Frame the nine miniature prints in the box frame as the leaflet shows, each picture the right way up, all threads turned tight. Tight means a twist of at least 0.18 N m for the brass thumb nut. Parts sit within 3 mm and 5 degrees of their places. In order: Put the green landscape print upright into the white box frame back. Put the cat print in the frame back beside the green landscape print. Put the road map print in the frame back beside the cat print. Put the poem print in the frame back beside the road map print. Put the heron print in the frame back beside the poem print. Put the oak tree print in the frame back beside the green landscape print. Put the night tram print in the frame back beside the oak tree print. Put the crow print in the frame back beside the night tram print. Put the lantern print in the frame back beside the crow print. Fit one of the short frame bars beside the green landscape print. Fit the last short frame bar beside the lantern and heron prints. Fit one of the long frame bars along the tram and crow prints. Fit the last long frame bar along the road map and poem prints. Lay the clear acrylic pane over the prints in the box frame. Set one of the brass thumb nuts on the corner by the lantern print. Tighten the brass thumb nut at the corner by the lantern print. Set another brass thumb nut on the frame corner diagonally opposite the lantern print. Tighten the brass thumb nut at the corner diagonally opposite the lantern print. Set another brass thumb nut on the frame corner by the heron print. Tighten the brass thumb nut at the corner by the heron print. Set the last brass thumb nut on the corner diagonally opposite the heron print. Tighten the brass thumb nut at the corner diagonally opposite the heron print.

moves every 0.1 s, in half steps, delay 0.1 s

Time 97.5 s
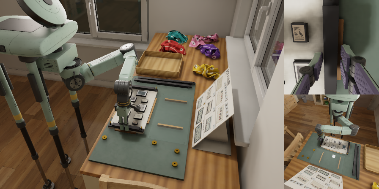C536 R479716479500600500477500403029e481653569

R507450512
R519436531
R536444561
R552470589e458514576
R565492610
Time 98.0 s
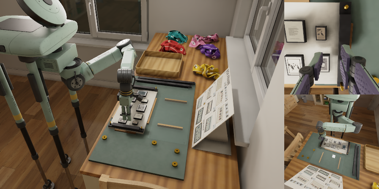C536 R484703488501600500477500403029e476649576

R570500616501498502500
R569502614
R568502613
R569502614
R566502613502498499500e445488544
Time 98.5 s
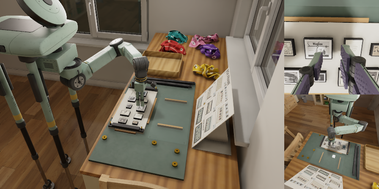C536 R501703517499600500478499403029e462656596

R566502613501498497497e448484537
R570498616
R569500614
R568500613
R569502614502498499500
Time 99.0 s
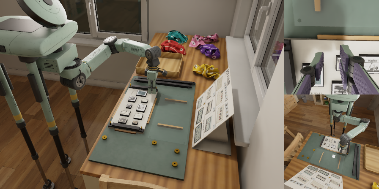C536 R518703547500600499478499402026e451656605

R568502613
R568502613
R567500611
R568500613
R570500612
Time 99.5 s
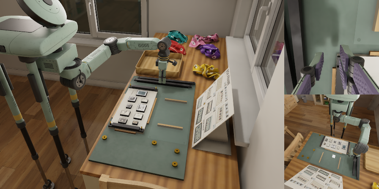C536 R535703576500600499479499402026e451658605

R565506605502498499500
R559512597
R542520565
R524528531
R509526507
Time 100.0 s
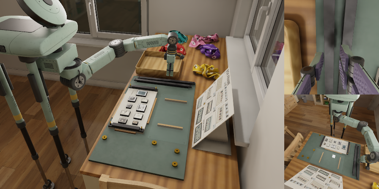C536 R549705600499600499480499402026e460659599

R504518498
R502510499
hold
hold
R499500498
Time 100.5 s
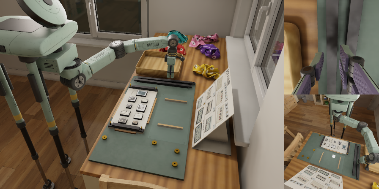C536 R550709600500600500480500402026e460661599

hold
hold
hold
R500516500
R500530500
R500538500
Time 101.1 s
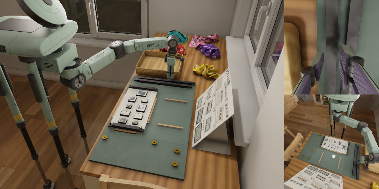C536 R549711600500600500480500402026e460661599

R500532500
R498528501
R500524500
R500514500
R500506500
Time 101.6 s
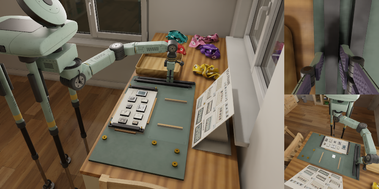C536 R549718600500600500480500402026e459666600

hold
R500502500500500500489
hold
hold
hold
hold
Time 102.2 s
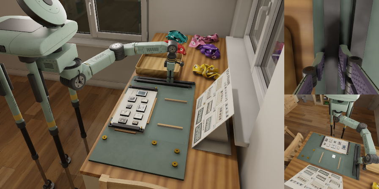C536 R549719600500600500480500402022e459666601

hold
R500500500500500500490
hold
hold
hold
hold
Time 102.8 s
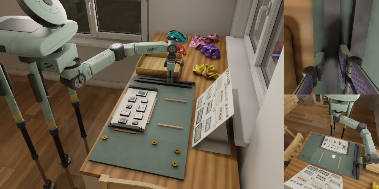C536 R549719600500600500480500402022e459666600

R500480500
R497456499
R491426493500494500500
R475414482500486500500
R443436456500470500500
R412468434500452500500
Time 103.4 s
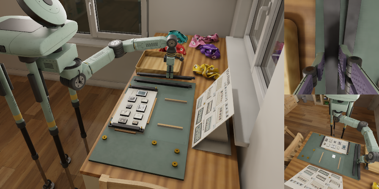C536 R547706598500600500485500401021e458660601

R397492423498442501500e421496550
R391498419497440503500e431502542
R393502419497440503500e436496533
R392502417497440503500
R390500418497440503500
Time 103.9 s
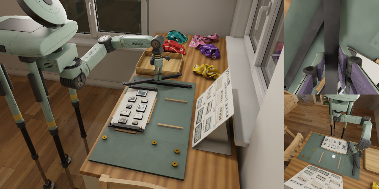C536 R522702579501600501532501405021e439656612

R394500421497442503500
R393500419499440503500
R393500419498440501500
R393500419498440501500
R392500417496440502500
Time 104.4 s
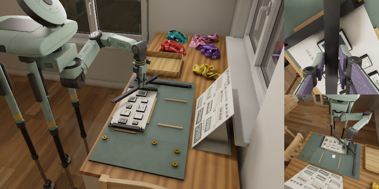C536 R495702558501600501576500435021e425649615

R401500422497444503500
R414504434497452503500e488484496
R443512456497468503500e502510504
R471516477496484502500e509526507
R489514489e509520505
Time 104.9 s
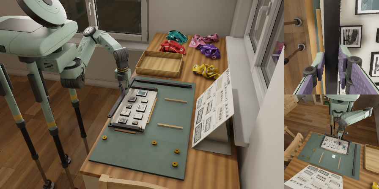C536 R472703541500600501596500473021e419643614

R495508493500498500500e507508501
R498504496500498500500
hold
hold
hold
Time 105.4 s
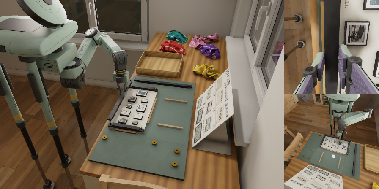C536 R471706539500600500597500477021e421645615

R500510500
R498518501
R498524501
R501522502
R500520500
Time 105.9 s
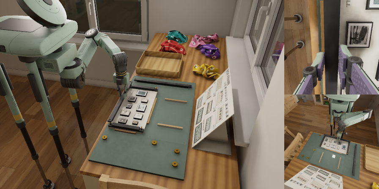C536 R470709540500600500597500477021e421646615

R500516500
R499512498
R499508498
R501504502
hold
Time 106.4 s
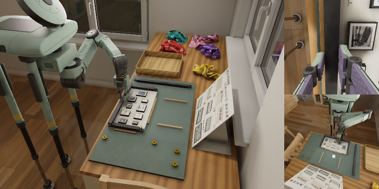C536 R470713539500600500597500477021e422648615

hold
R498500501
R497502499
R497506499
R500512500
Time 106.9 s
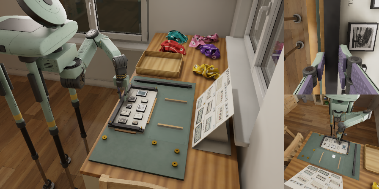C536 R470713540500600500597500477021e421648616

R500516500
hold
hold
R498500501
hold
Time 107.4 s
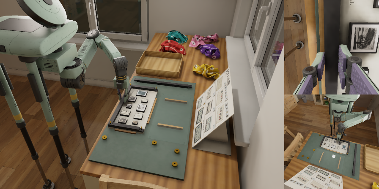C536 R470716540500600500597500477021e422649616

R498500501500500500510
R500500500500500500507
R500500500
hold
R500498500
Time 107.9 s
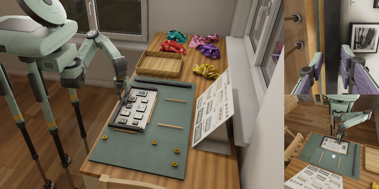C536 R470716540500600500597500477029e421649616

R500480500
R503460503500502500500
R517442515500512500500
R539436532500526500500e500504500
R568454554501546502500
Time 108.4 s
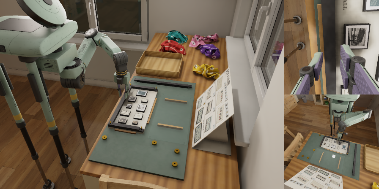C536 R472707542501600500596499471029e420647615

R588484572501560502500
R601500582500570500500
R604502585500572500500
R603504583502572499500e532510493
R604502585501572497503e534496488
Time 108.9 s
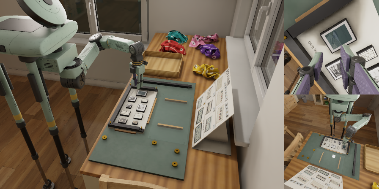C536 R496702561499600499566500425029e425656617

R602502584501570497500
R602502584501572497500
R606502584503572497500
R603504583503570497500
R594510576503564497500
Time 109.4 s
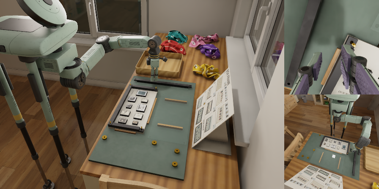C536 R522702582499600499509499400032e437658613

R576516564501554497500
R546524537502534499500
R519528514
R503524503
R501514502
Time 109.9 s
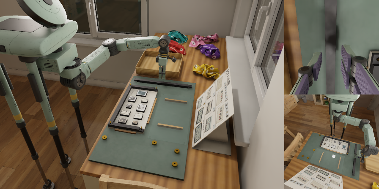C536 R535707593499600499477499403032e448661608

R501508502501500497500
hold
R500502500
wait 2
R500512500
R500524500
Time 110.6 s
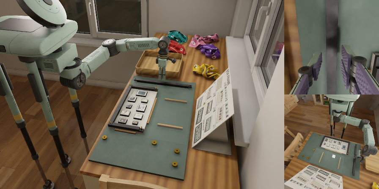C536 R535709593500600500477500403032e447662609

R500534500
R500536500
R500534500
R500526500
R500514500
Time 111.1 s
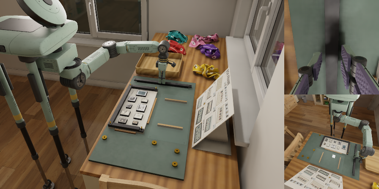C536 R535717593500600500477500403032e447666609

R500506500
hold
hold
R500500500500500500484
hold
hold
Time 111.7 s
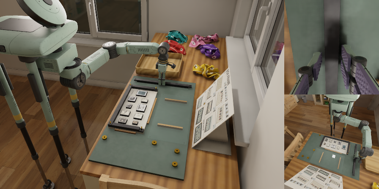C536 R535719593500600500477500403031e446667610

hold
hold
hold
hold
R500500500500500500490
hold
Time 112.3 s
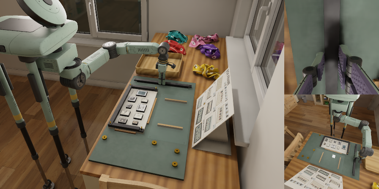C536 R535719593500600500477500403022e446667610

hold
hold
hold
R500482500
R499460498
R499428492500496500500
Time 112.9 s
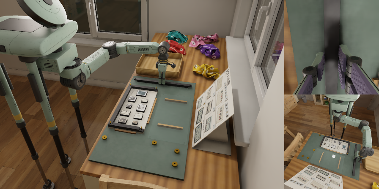C536 R535716593500600500477500403021e446667610

R493416479500488500500
R482436445500464500500
R470470411501444502500
R464492392501432502500
R464496387498430501500
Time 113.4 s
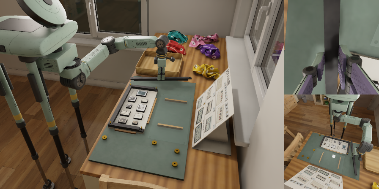C536 R531702580500600501506501400021e446658608

R462498388498430501500e510490492
R462500388498428501500
R465500389498430501500
R464500387498430501500
R462500388498430501500
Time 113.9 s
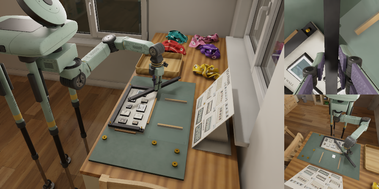C536 R521702551500600501564500423021e449653605

R462500388498430501500
R466502397498434501500
R469504405498440501500
R480510437498460501500
R491516467500480500500
